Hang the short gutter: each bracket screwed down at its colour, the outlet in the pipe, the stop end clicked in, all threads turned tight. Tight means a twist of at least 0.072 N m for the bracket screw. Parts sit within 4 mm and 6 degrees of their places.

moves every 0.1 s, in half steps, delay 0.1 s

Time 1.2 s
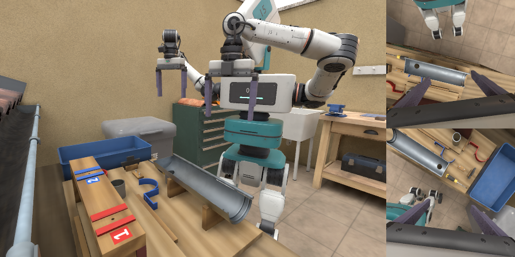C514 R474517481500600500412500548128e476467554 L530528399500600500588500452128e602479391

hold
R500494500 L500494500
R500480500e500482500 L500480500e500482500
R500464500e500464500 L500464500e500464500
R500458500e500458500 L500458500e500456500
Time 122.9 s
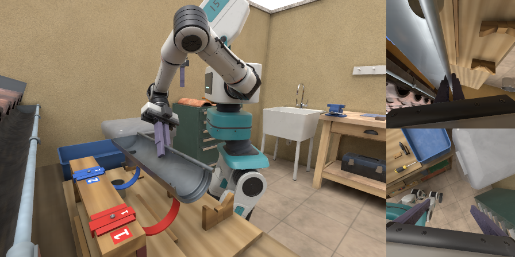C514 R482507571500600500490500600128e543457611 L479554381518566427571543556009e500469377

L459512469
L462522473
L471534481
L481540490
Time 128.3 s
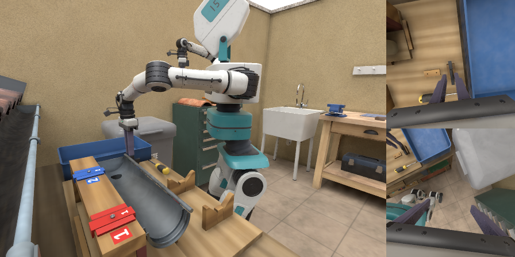C514 R482507571500600500490500600128e543457611 L425585464501600500438501578024e473496410

hold
hold
L501500498500500500500
hold
hold
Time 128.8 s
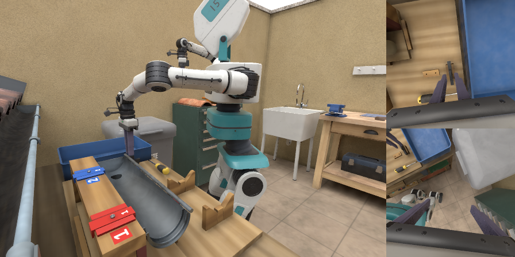C514 R482507571500600500490500600128e543456611 L425585464500600500438500578024e473495410

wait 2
L500518500
L500536500
L500540500
L500532500
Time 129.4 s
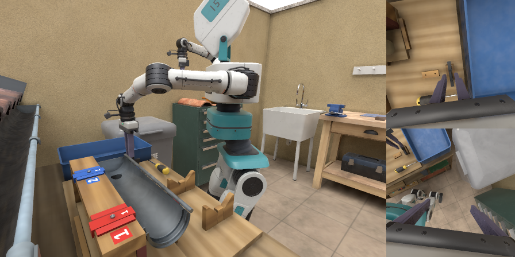C514 R482507571500600500490500600128e543456611 L425589463500600500438500578024e473498410

L500516500
L500504500
L500500500
L500500500500500500476
hold
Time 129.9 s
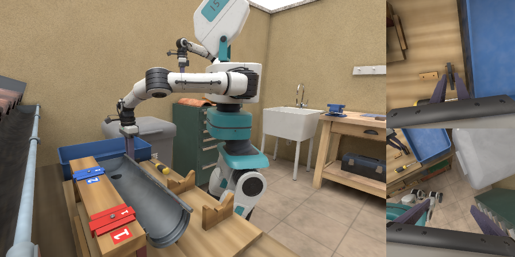C514 R482507571500600500490500600128e543456611 L425593463500600500438500578024e473500411

hold
hold
hold
hold
hold
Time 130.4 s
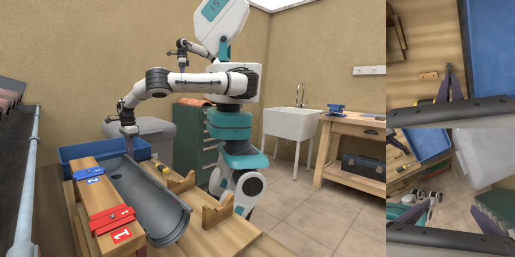C514 R482507571500600500490500600128e543456611 L425593463500600500438500578006e473500411

hold
L500480500
L500458500
L504440495e505460487
L512432483e510452476
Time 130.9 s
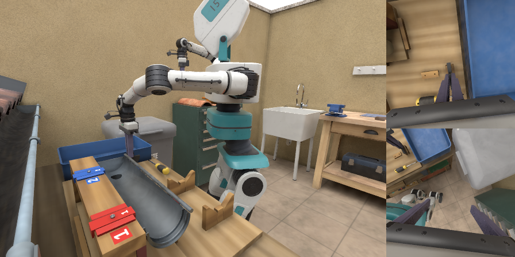C514 R482507571500600500490500600128e543456611 L426587463500600500438500578006e473498410

L530428461e522448448
L546426437
L561430413
L570438397
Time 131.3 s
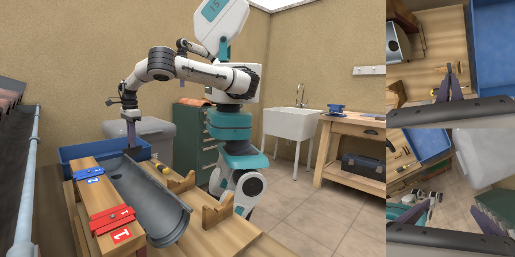C514 R482507571500600500490500600128e543457611 L433571453499600500438499578006e478487398

L574444388e579470395
L572448383e589476403
L566450380e597490409
L561452376e602502419
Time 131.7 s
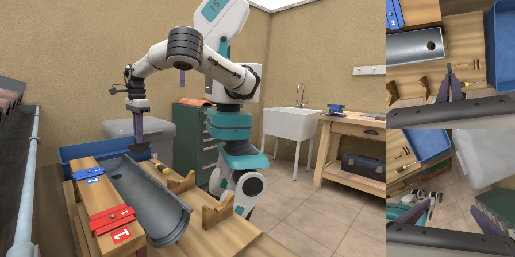C514 R482507571500600500490500600128e543457611 L449558428499600501438499578006e496480374

L556454374497500497500e601514430
L551458370e601522441
L546464365e598526453
L545470363499500497500
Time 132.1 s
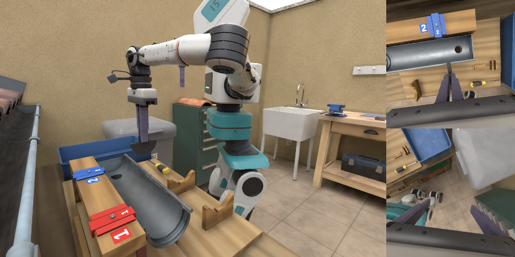C514 R482507571500600500490500600128e543457611 L461548400500600500438500578006e519483358

L547478364
L552484363
L556492363
L558498364
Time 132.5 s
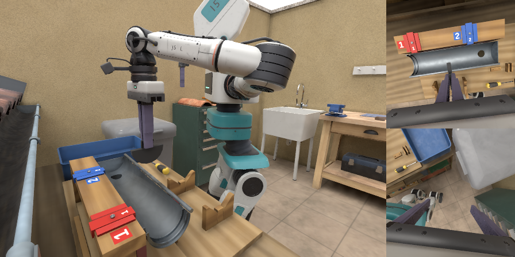C514 R482507571500600500490500600128e543457611 L473543367500600501438499578006e544495350

L556508367
L556518374
L551530391
L541542413
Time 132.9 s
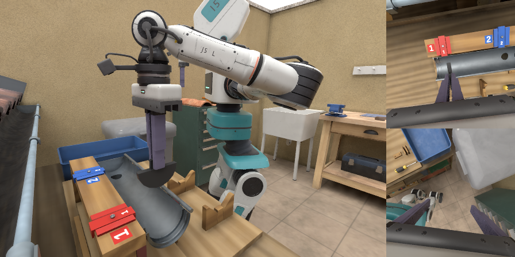C514 R482507571500600500490500600128e543457611 L485547340500600501438500578006e556503350

L526552444e520520504
L514556471e514518504
L505546487498500499500e510512502
L502536496
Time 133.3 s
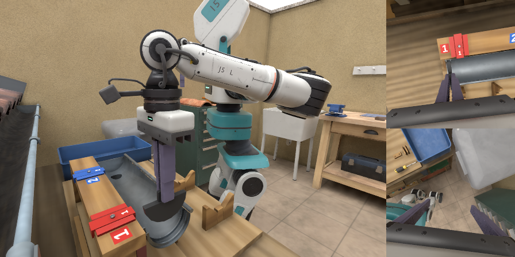C514 R482507571500600500490500600128e543457611 L489557332501600500438501578006e559506351

L500520500
L500506500
hold
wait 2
R497502501497502501500
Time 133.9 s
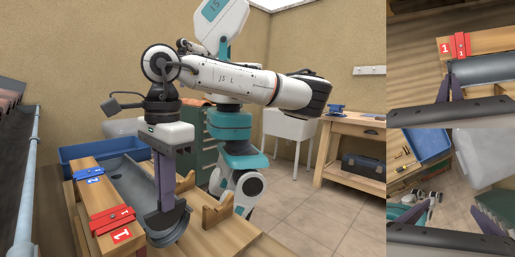C514 R482507571500600500490500600128e543457611 L489561332501600500438501578006e560507351

R493506501495504502500
R490510502492506503500
R483514504491508505500
R475518507489510506500
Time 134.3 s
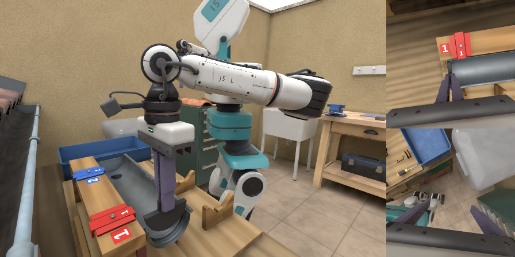C514 R480509571498600495494505600128e543459613 L489561332501600500438501578006e560507351

R467522510486512507500
R459526511485514511500e490554528
R450530509482516512500e486562529
R443536506480516511500e482564527
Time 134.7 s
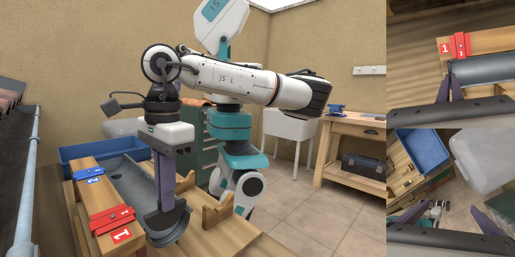C514 R472514573491598485503516599128e542468618 L489561332501600500438501578006e560507351

R437542499480516511500e472570525
R431546493479516513500e467574521
R425548483479514513500e461578516
R422550469480512511500e450580511
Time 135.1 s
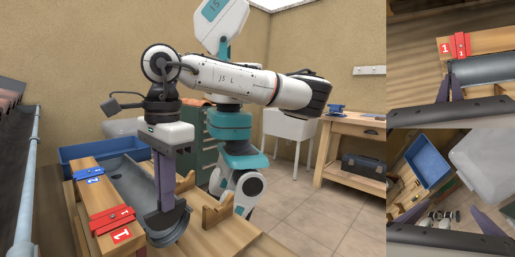C514 R455525572478592469514535593128e533488624 L489561332501600500438501578006e560507351

R417552454480510511500e441576505
R416550438480508511500e434574496
R415548423483504510500e424572485
R417542404485500511500e419558476
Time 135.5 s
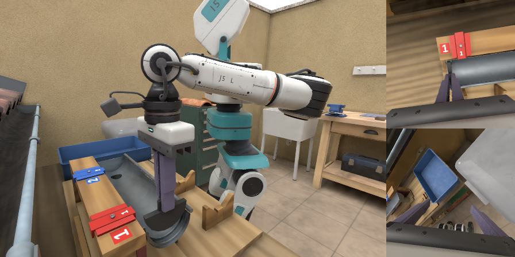C514 R437537558470585457516549586128e518506623 L489561332501600499438501578006e560506351

R420536386488498512500e413550465
R428530372489494515500e410544455
R436520360491490516500e408532446
R441512351496488520500e408518439
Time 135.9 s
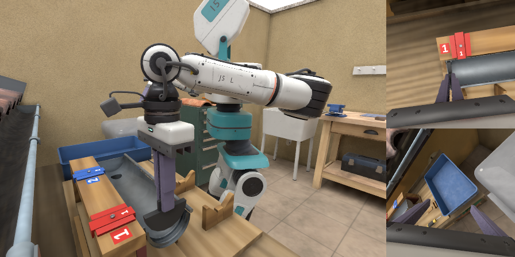C514 R422543534465579449508556582128e502514616 L489561332501600499438501578006e560506351

R448502345500486526500e410502431
R459494341502482531500e415494425
R472488340503480534500e423486421
R487484342505478535500e430478418
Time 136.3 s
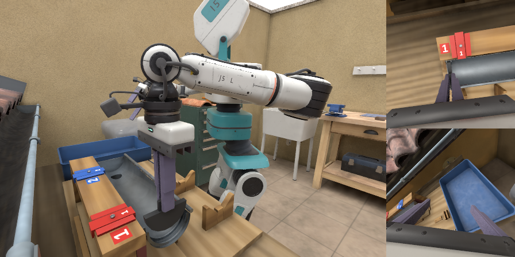C514 R412543499457572445486555582128e482516600 L489561332501600499438501578006e560507351

R502480347507476535500e437464417
R513482356507474535500e447456419
R522484366507472535500e457458417
R531486376509472536500e466458421
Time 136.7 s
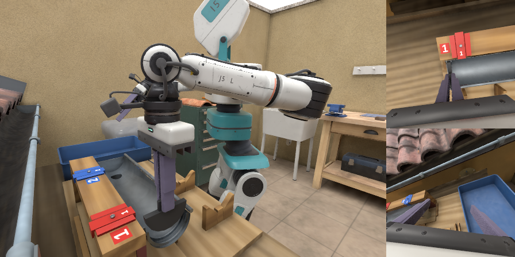C514 R413540466451562440457543579128e467508581 L489561332501600500438501578006e560507351

R539490388509472534500e475456426
R541494402509472530500e482456429
R541498418508474527500e489458439
R539502429509476525500e493466445
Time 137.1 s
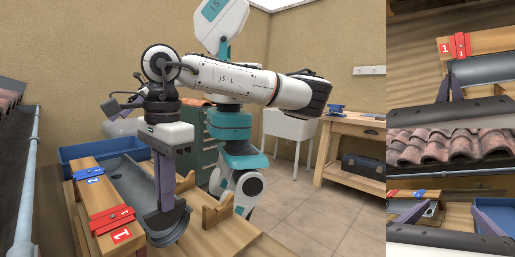C514 R421538442450555433433524570128e461498564 L489561332501600499438501578006e560506351

R536504441508480523500e497468451
R533506453507482520500e499472461
R526506463506484516500e501476466
R520504474506488511500e502478475
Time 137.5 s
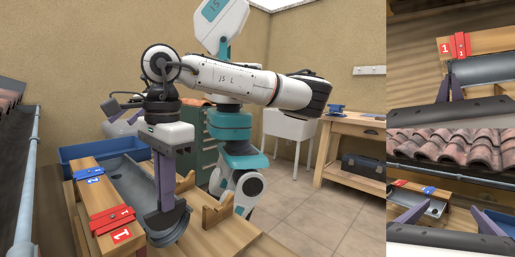C514 R429539429451550428420507559128e460491552 L489561332501600500438501578006e560507351

R513504484503492508500e502488481
R508502491502496505500
hold
hold
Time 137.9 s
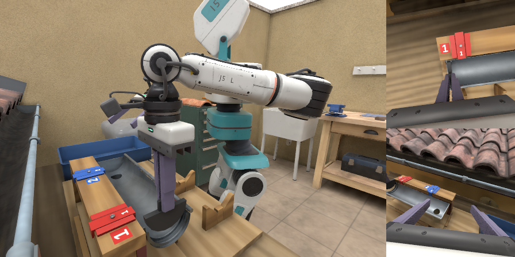C514 R432539426452550427417501555128e460488548 L489561332501600500438501578006e560507351

R498504499501500498491
R493518486
R487534470500500500460
R477550451498500499460
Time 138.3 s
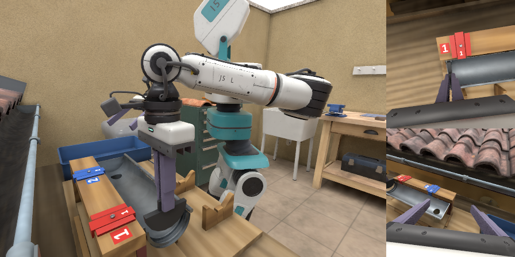C514 R431542424453550428417501555128e460489546 L489561332501600499438501578006e560507351

R472562438498500499460
R475570446500500500460
R483570464500500500460
R492558483500500500460
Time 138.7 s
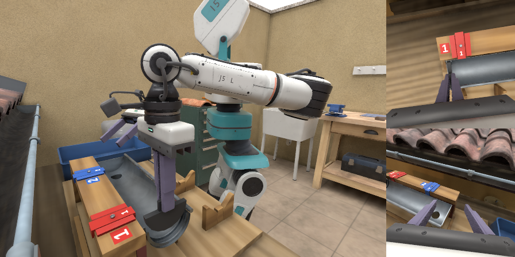C514 R425556412453550427417502555088e460499534 L489561332501600500438501578006e560507351

R498542495500500500460
R500522500500500500460
R502508501500500500461
R499500502
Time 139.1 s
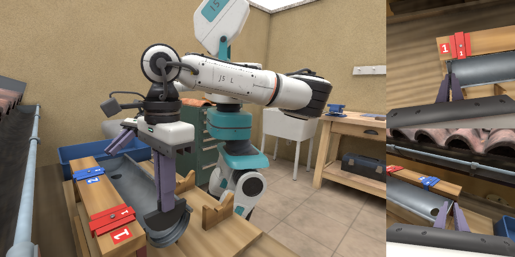C514 R425564411453550427416502555008e461507531 L489561332501600500438501578006e560507351

hold
hold
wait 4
R500504500499500502500 L500504500
R500510500 L500506500
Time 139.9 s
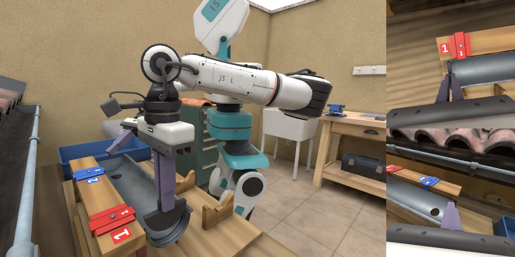C514 R425564411453550427417502555000e461507531 L489561332501600500438501578006e560507351

R500512500 L500510500
R498508499 L500512500
R499508497 L501516498
R501508498 L501518498
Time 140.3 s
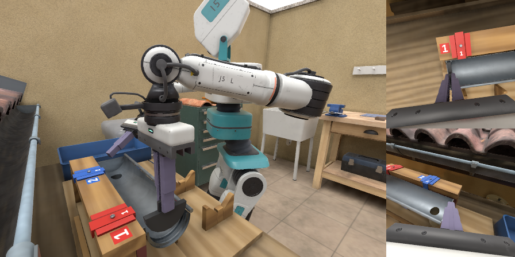C514 R425566411453549427417501555000e461509531 L489561332501600499438501578006e560506351

R501506498 L503520499503498499500
R498504499 L503520499
R498502499
hold
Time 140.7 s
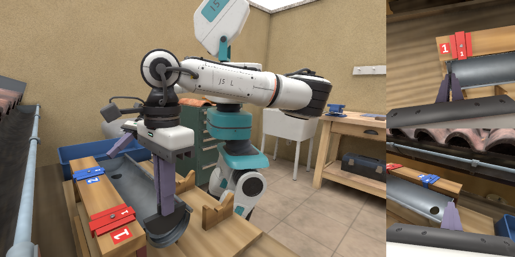C514 R425567411453550427417501555000e462510531 L489563332501600500437501578006e560506351

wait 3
R499500497
hold
R499502497
hold
hold
R501502498 L503516499
R501506498 L503520499
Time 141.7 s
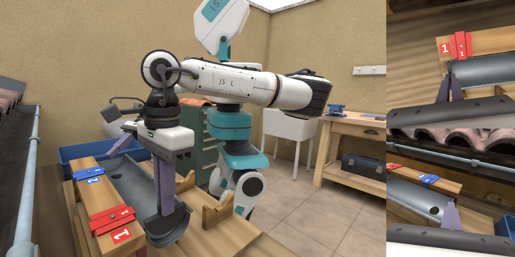C514 R424567411453550427417501555000e462510531 L489563332501600500437501578006e560506351

L505526498
R501508498 L505530498503500499500
L505530498
hold
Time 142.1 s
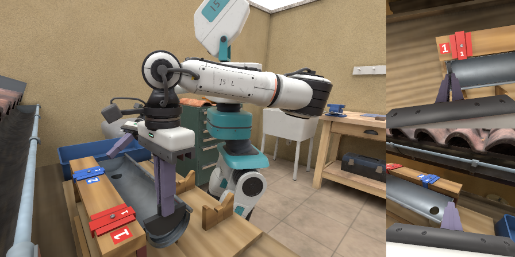C514 R425567411452549427417501555000e462511531 L489563332500600500437501578006e560506351

hold
hold
hold
hold
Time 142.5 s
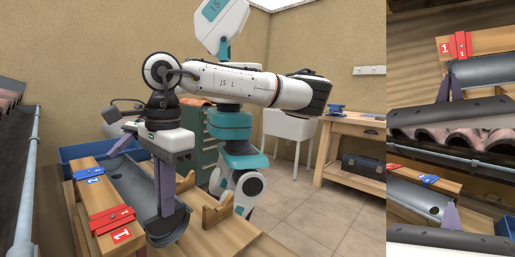C514 R425567411452549427417501555000e462511531 L489564332500600500437500578006e560507351

L505528498
L505532498
L505536498
L506540496503500497500
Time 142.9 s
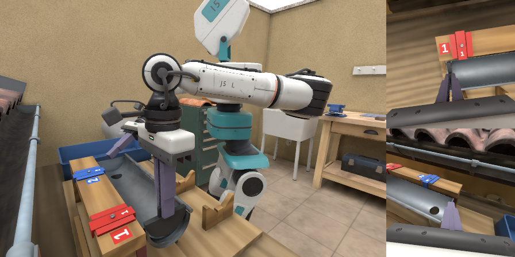C514 R425567411452549427417501555000e462511531 L489564332500600500438500578006e560507351

L508540497
hold
hold
hold
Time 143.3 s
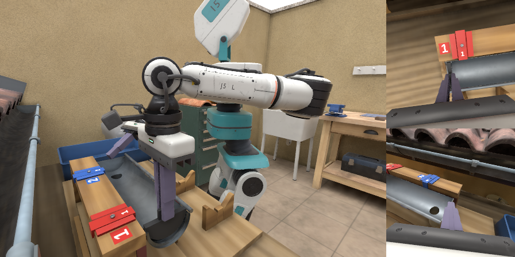C514 R425567411452549427417501555000e462511531 L489566332500600500438500578006e560507351

hold
hold
L505532498
L505534498
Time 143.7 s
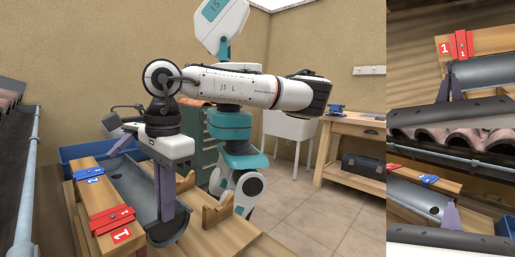C514 R425567411452549427417501555000e462511531 L489566332500600500438500578006e560507351

L507538499
L507540499
L507542499
R499508497 L507542499
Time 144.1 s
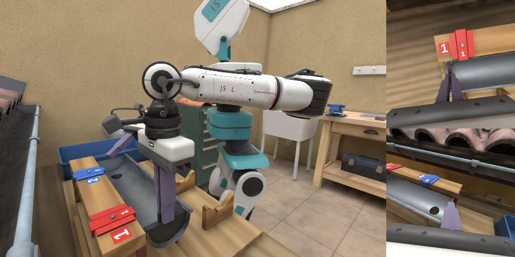C514 R425567411452549427417501555000e462511531 L489567332500600500438500578006e560507351

hold
hold
hold
L503526497502500496500
L503516499501500498517
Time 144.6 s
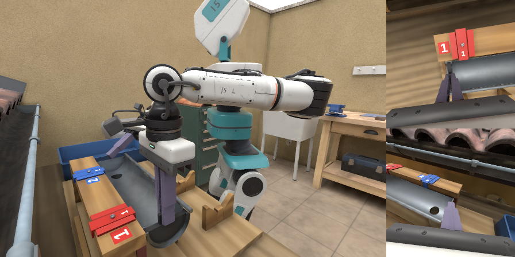C514 R425567411452549427417501555000e462511531 L489568332500600500438500578006e561507351

L501508498
R501504498 L500502500502500501500
R500488500 L500500500
R503468503500500500513
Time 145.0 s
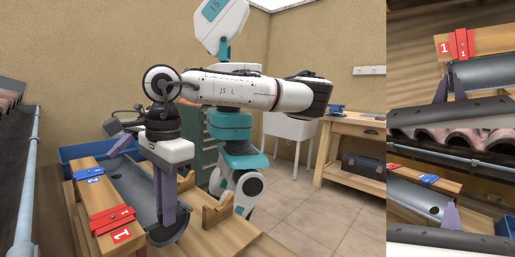C514 R424567411452549427417501555000e462511531 L489568332500600500438500578024e561507351

R511452520
R520446535500500500530 L500496500
R528444547 L500478500
R532446553500500500536 L500456500498500499508
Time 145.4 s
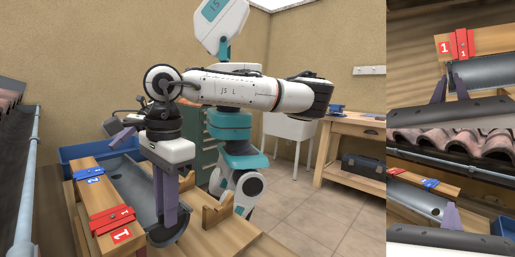C514 R427558415452549427417501555008e460504536 L489568332500600500438500578023e561507351

R531448550 L508434508
R527454544501500498506 L517420516500500500521e502504501
R520466535 L528420521e504510502
R514478523 L531428524500500500506
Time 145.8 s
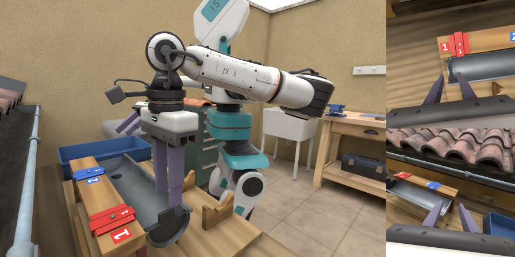C514 R434546426453549427417502555050e460495548 L491554334500600499438500578044e561507351

R506490511 L526448520e511492500
R503498503 L518466514e509480499
L509484508e503484499
Le500490500
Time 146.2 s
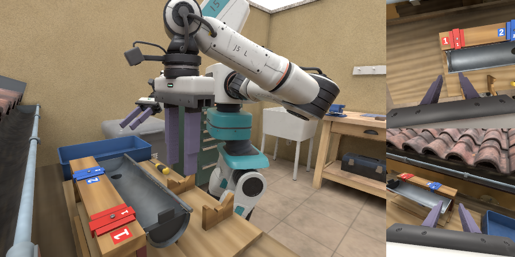C514 R436543429453550427417502555050e460492551 L496541338499600499438500578050e563506351

hold
R498500499
hold
hold
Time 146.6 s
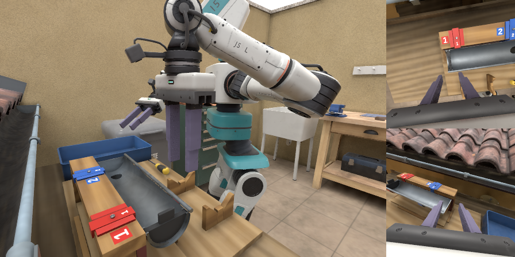C514 R436543429453550427417502555050e460492551 L497541338500600499438500578050e564505351

hold
hold
hold
hold
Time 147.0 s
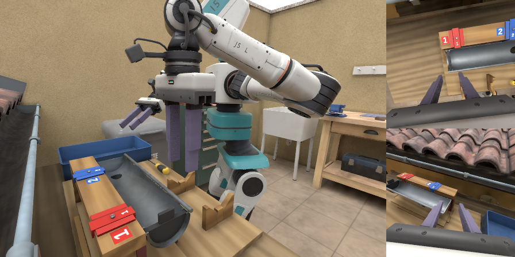C514 R436543429453550427417502555050e460492551 L497541338500600499438500578050e564505351

hold
hold
hold
hold
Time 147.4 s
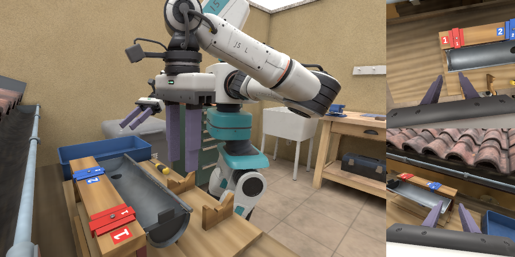C514 R436543429453550427417502555050e460492551 L497541338500600499438500578050e564505351

done
